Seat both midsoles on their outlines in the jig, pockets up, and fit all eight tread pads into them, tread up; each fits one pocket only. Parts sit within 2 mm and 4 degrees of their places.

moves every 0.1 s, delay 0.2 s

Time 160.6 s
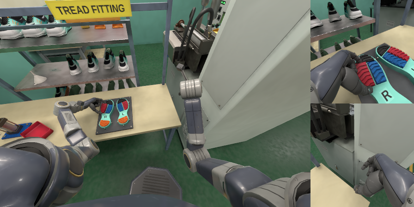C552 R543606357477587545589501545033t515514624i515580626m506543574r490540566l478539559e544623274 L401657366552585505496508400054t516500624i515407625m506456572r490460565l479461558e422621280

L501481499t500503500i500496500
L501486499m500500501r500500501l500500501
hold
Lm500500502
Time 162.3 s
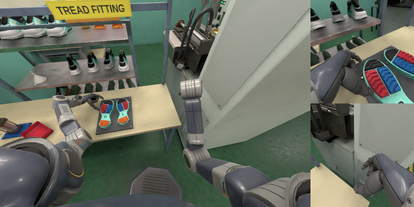C552 R543606357477587545589501545033t515514624i515580626m506543574r490540566l478539559e544623274 L395655374552585503496507400060t516504624i515403625m506456574r490460566l479461559e415613288

L507498502
L504495501
L502492499
L501490499
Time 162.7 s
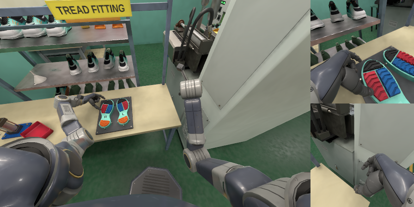C552 R543606357477587545589501545033t515514624i515580626m506543574r490540566l478539559e544623274 L397655375552585503496507400060t516504624i515403625m506456574r490460566l479461559e416614288

L502491495e499502495
L508493480501500500500
L513497467502500500500
L510498475
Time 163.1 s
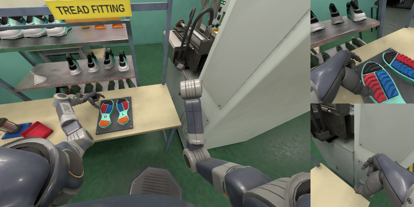C552 R543606357477587544589501545033t515514624i515580626m506543574r490540566l478539559e544623274 L397652375552586504496507400060t516504624i515403625m506456574r490460566l479461559e416614287

L504498490
L501499499500500500500
hold
L501498499500499500500t500494500i500506500
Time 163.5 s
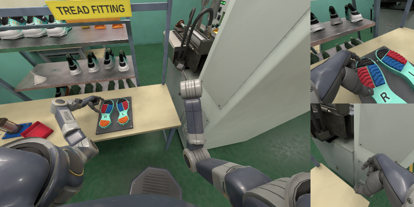C552 R543606357477586545589501545033t515514624i515580626m506543574r490540566l478539559e544623274 L401651366551586505496509400060t516504624i515403625m506456574r490460566l479461559e421621280

L502492497500492501500i500507500
L502487496499485502500t499494500
L503484495499483502500t499493501i500507501m500500499
L503485495499482502500t500498500i500500501m500501500
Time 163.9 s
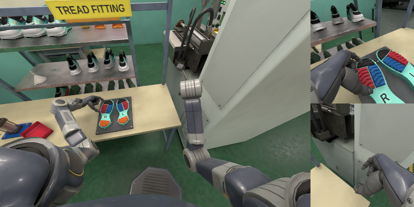C552 R543606357477587544589501545033t515514624i515580626m506543574r490540566l478539559e544623274 L401649365550586509504508400051t516499624i515409625m506456574r490460566l479461559e425624277

L503486495499482502500i500499500
L504486495499482502500
L505486493499482502500
L506487491498482502500m500499500
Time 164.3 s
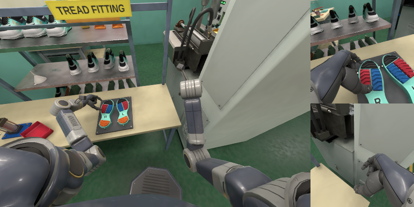C552 R543606357477587544589501545033t515514624i515580626m506543574r490540566l478539559e544623274 L401643364543588521531507405047t515496624i515411626m506457574r490460566l479461559e432628271

L506488490498482501500
L507490490498483501500
L508493488498483501500
L509496487498482501500
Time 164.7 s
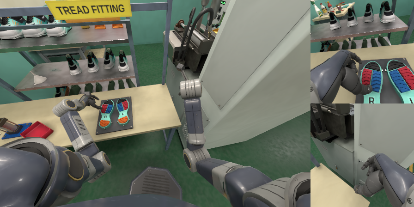C552 R542606357477587545589501545033t515514624i515580626m506543574r490540566l478539559e544623274 L403638361534589529556506417048t516496624i515410625m506456574r490460566l479461559e438630265

L509501487498482501500
L508504488498482501500
L507507489497482500500
L506509490497482500500
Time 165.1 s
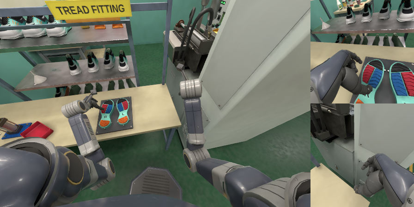C552 R542606357477587545589501545033t515514624i515580626m506543574r490540566l478539559e544623274 L406638356524591534576505435048t516496624i515410625m506456574r490460566l479461559e444632259

L506510491498482501500
L506512493498482500500
L504512494497482500500
L504513494497482500500
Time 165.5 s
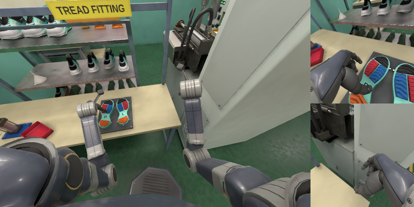C552 R542606357477587545589501545033t515514624i515580626m506543574r490540566l478539559e544623274 L408641352514592536590503456048t516496624i515410625m506456574r490460566l479461559e446632255

L503513495498482500500
L503513496498482499500
L503513497498482499500
L502512498498482499500
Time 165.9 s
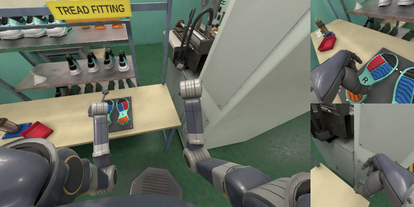C552 R542606357477587545589501545033t515514624i515580626m506543574r490540566l478539559e544623274 L409648350504594535599502485048t516496624i515410625m506456574r490460566l479461559e446632257

L502511498497482499500
L502508499498484499500
L501504499499490499500
hold
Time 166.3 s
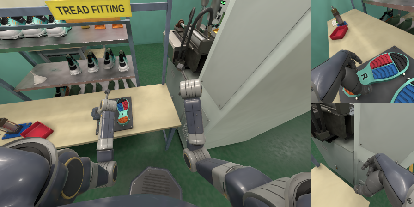C552 R542606357477587545589501545033t515514624i515580626m506543574r490540566l478539559e544623274 L410653349496595532600500510048t516496624i515410625m506456574r490460566l479461559e445632261

hold
hold
hold
hold
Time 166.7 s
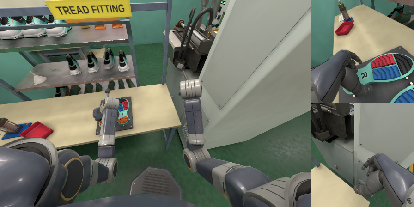C552 R542606357477587545589501545033t515514624i515580626m506543574r490540566l478539559e544623274 L410654349495595530598500518048t516496624i515410625m506456574r490460566l479461559e445631264

L500499500
hold
L500499499
hold
hold
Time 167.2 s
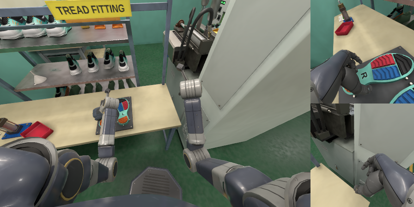C552 R542606357477587545589501545033t515514624i515580626m506543574r490540566l478539559e544623274 L410654349495595530598500518048t516496624i515410625m506456574r490460566l479461559e445631264

L499508498500500501500
L498516498
L499517499
L500514499
hold
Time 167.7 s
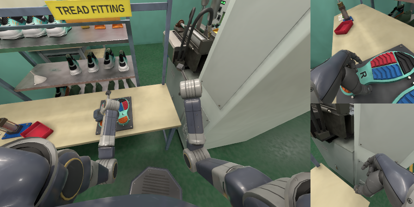C552 R542606357477587545589501545033t515514624i515580626m506543574r490540566l478539559e544623274 L409659349494595530598501518048t516496624i515410625m506456574r490460566l479461559e445631262

L501501499
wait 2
Lt500495500i500505500
Li500506500
Lt500494500i500506500
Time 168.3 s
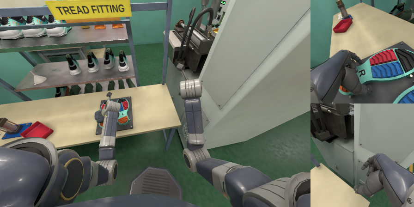C552 R542606357477587545589501545033t515514624i515580626m506543574r490540566l478539559e544623274 L409662349494595530598501518048t516496624i515410625m506456574r490460566l479461559e445632262

Lt500495500i500505500
Lt500495500i500505500
Lt500496500i500505500
Lt500497500i500501500
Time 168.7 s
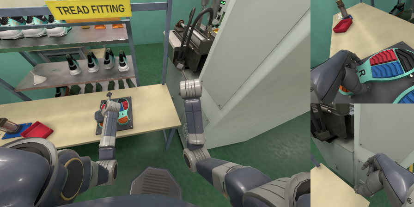C552 R542606357477587545589501545033t515514624i515580626m506543574r490540566l478539559e544623274 L409662349494595530598501518038t516490624i515417625m506456574r490460566l479461559e445632262

Lt500498500i500503500
Lt500493500i501508500m500500498r500500499l500500499
Lt500487499i501514499m500500497r500500497l501500497
Lt500486498i501515498m500500497
L500500499t501485498i501516498m500500497r500500497l501499497
Lt501485498m500500497r500500497
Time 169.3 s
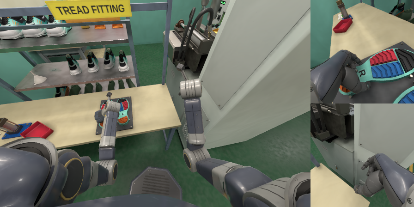C552 R542606357477587545589501545033t515514624i515580626m506543574r490540566l478539559e544623274 L409662349494595530598501518033t515486624i515421625m506456571r490460563l479461556e445632262

Lm500500497l500500498
Lm500500497r500500497l500500498
L500499499
L500497499m500500497r500499497l500499498
L499495500
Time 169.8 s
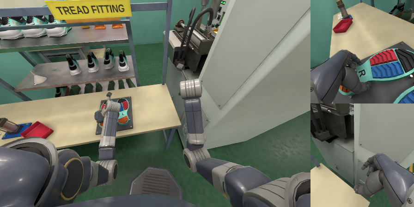C552 R542606357477587545589501545033t515514624i515580626m506543574r490540566l478539559e544623274 L409662349494595530598501518033t515486624i515421625m506456567r490460560l479460554e445632262

Lm500500497l500499498
Lr499499499
L501501499
L501503499m500499499r500499499l500499499
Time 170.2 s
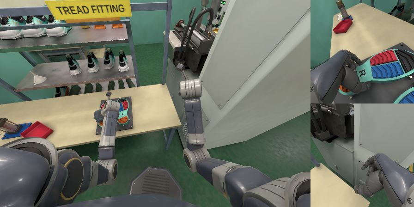C552 R542606357477587544589501545033t515514624i515580626m506543574r490540566l478539559e544623274 L409661349494595530598501518033t515486624i515421626m506456564r490459557l479459552e445631262

hold
L500500499
Lr499498499
hold
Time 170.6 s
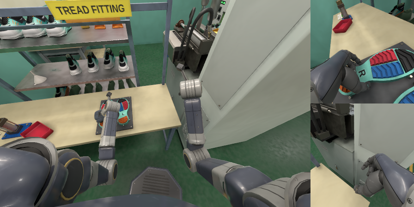C552 R542606357477587545589501545033t515514624i515580626m506543574r490540566l478539559e544623274 L409662349494595530598501518033t515486624i514421626m506455563r490457556l478458550e445632262

Lt501488499i502512499r500499500
Lt500496500i500504500r501501500
Lt500501500i500499500
Lt500502500i500498500r500501500
Lt500503500i500497500
Lt500504500i500496500
Lt500506500i500494500m500501505r500501502l501502502
Lt500504500m500501506r500501506l501502505
Lm500500506r500501505
Lm500500506l500501506
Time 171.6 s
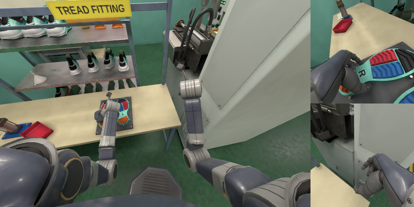C552 R542606357477587545589501545033t515514624i515580626m506543574r490540566l478539559e544623274 L409662349494595530598501518042t515492625i515415626m506455564r490458556l478459551e445631262

Lt500499500m500501505r499499504
Lt500499500l500500503
L501498499r500500502l500500502
L501491499m500500501r500501501
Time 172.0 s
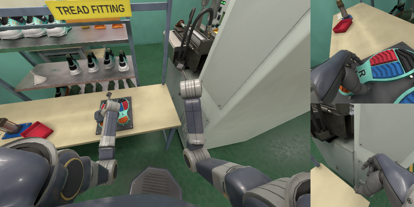C552 R542606357477587545589501545033t515514624i515580626m506543574r490540566l478539559e544623274 L409662349494595530598501518044t515494625i515413626m506457573r490459563l478461558e445631262

L500483499r500501501
L500479499
L500480499r500500501
L501487499
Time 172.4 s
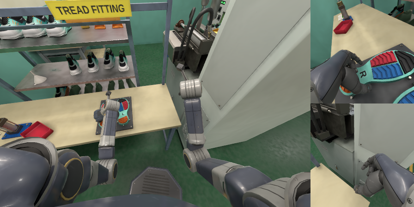C552 R542606357477587545589501545033t515514624i515580626m506543574r490540566l478539559e544623274 L409657349494595530598501518044t515494625i515413626m506457574r490460565l478461560e445631263

hold
L500499499
hold
L500497499t500506500i500494500
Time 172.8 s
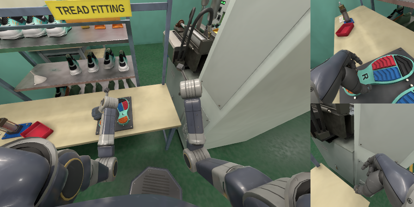C552 R542606357477587545589501545033t515514624i515580626m506543574r490540566l478539559e544623274 L409653349494595530598501518044t515494625i515413626m506457574r490459566l478461560e445631264

L499482502503502500500t500514500i500486500
L497466505506504501500t500517499i501486499
L494460507507505501500t500512498i501489498
L493461509507506501500e492497512
L493462511507506501500
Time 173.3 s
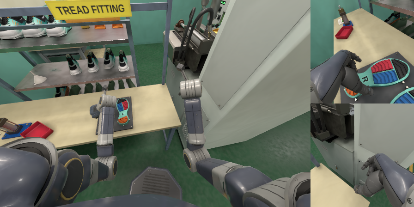C552 R542606357477587545589501545033t515514624i515580626m506543574r490540566l478539559e544623274 L408643351495593536599500514067t515509624i515398625m506457574r490459566l478461560e444631267

L492463511507505501500
L494468509507505500500
L496475506506505500500
L498486503504503501500
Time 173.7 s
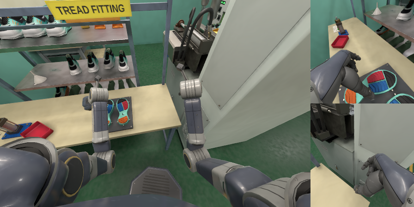C552 R542606357477587545589501545033t515514624i515580626m506543574r490540566l478539559e544623274 L405628356497589545600500507072t515512623i515395624m506457574r490459566l478461560e441629272

hold
hold
hold
hold
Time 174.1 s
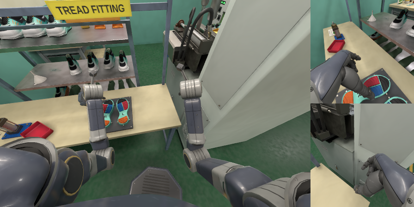C552 R542606357477587545589501545033t515514624i515580626m506543574r490540566l478539559e544623274 L404621358498587550600501502072t515512623i515395624m506457574r490459566l478461560e440628274

hold
hold
hold
hold
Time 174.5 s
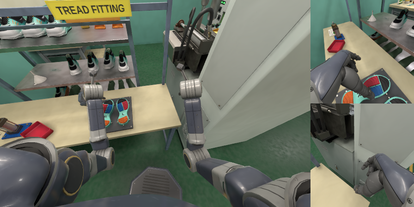C552 R542606357477587545589501545033t515514624i515580626m506543574r490540566l478539559e544623274 L404622358498587550600501502072t515512623i515395624m506457574r490459566l478461560e440628273

hold
hold
hold
hold
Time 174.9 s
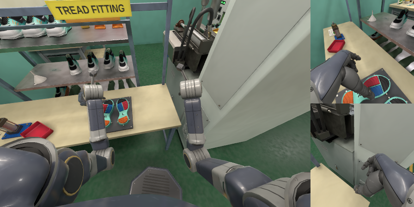C552 R542606357477587545589501545033t515514624i515580626m506543574r490540566l478539559e544623274 L404622358498587550600501502072t515512623i515395624m506457574r490459566l478461560e440628273

done
